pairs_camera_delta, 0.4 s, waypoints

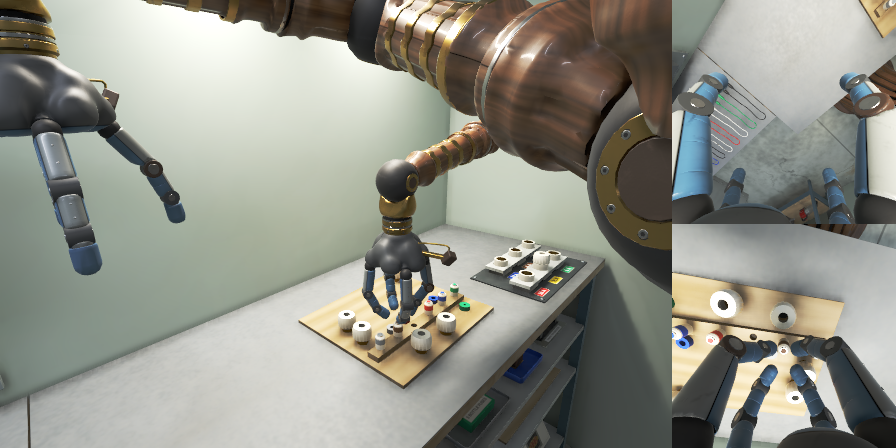R 133 185 761, 6 95 30, -99 9 -10, 34, tips 0 -27 179, 27 0 179, 0 26 179, -27 0 179. L -296 9 397, 6 95 29, 76 -23 61, 195, tips 0 110 179, 110 0 179, 0 -110 179, -110 0 179. Base. Camera 501, -5 -95 -30

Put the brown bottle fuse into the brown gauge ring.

R: position x=+3 y=+33 z=+10 thumb thumb_x=+0 thumb_y=+0 thumb_z=-1 index index_x=+0 index_y=+0 index_z=+0 middle middle_x=+0 middle_y=+0 middle_z=+0 ring ring_x=+0 ring_y=+0 ring_z=+0 | L: rotation rx=+0.1 ry=+0.0 rz=+0.0 | base forward=+0 left=+0 turn_left=+0.0
